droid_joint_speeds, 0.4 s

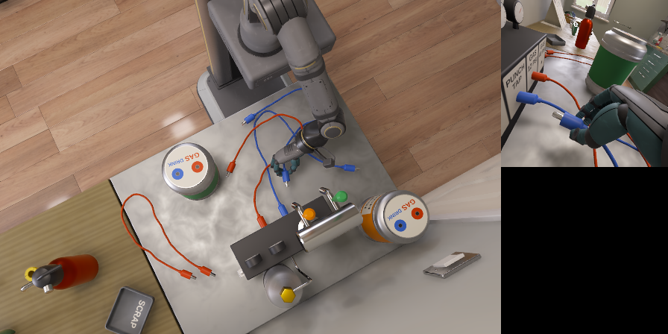R joints 26 29 28 119 108 -60 -6, 448 -135 89, 38 -17 -91, -40 -92 0, 12, tips 12 24 104, 17 50 105, 3 47 105. Torso joints 548. Base. Camera 553 -296 1146, -15 8 -99, 46 89 0

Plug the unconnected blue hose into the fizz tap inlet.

[0.03, 0.04, -0.04, -0.02, -0.48, 0.41, -0.23, 1.00, 0.000, 0.000, 0.000, 0.000, 0.000, 0.000, 0.000, 0.000, 0.000, 0.000, 0.000, 0.000, 0.000]
